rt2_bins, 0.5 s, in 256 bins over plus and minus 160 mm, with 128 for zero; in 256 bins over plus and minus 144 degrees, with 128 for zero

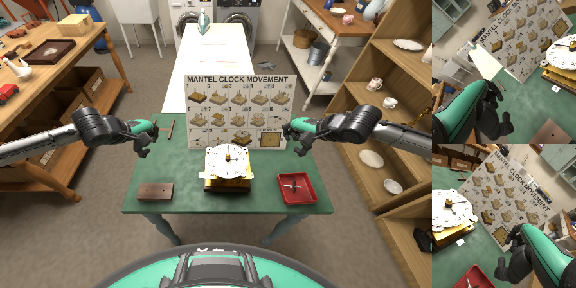R 428 -240 1034, 1 1 -100, 94 34 1, 17, tips 17 24 107, 17 70 108, 6 43 75, -10 40 66, -21 39 60. L 425 208 1030, 0 0 -100, -96 28 0, 14, tips 18 -26 107, 17 -68 108, 6 -43 74, -10 -40 66, -21 -39 60. Base. Head 0 52. Camera 77 0 1489, 62 0 -78, 0 -100 0

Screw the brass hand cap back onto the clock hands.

0 128 128 128 128 128 128 208 128 128 128 128 128 128 128 128 128 128 128 128 128 128 128 128 156 128 128 128 129 217 128 128 128 128 128 128 128 128 128 128 128 128 128 128 128 128 128 128 128 128
